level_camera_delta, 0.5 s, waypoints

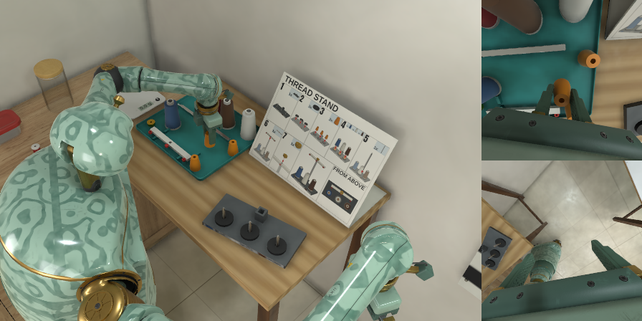R 238 911 460, 0 100 0, 29 0 -96, 110. L -99 1164 1192, 0 100 1, 46 0 -89, 31. Base. Camera 1236, 0 73 68, 100 0 0

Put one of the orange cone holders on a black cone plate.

R500500500 L590478330499499500490 B500500500
